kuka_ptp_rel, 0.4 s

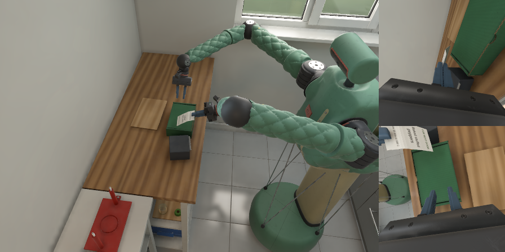R joints 92 72 -97 104 111 -62 -51, 756 -419 155, 15 48 -86, 97 -24 3, 28. L joints 112 -6 -126 114 -152 86 43, 695 -240 169, 94 -14 -31, -30 5 -95, 0. Torso joints 703. Base. Camera 836 855 1274, -7 -67 -73, -99 10 0

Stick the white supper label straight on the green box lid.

R: PTP_REL {A1 0.09, A2 -0.03, A3 0.02, A4 0.08, A5 -0.06, A6 -0.07, A7 0.15}
L: PTP_REL {A1 -2.42, A2 -4.57, A3 1.26, A4 -7.76, A5 0.36, A6 -6.18, A7 -3.61}
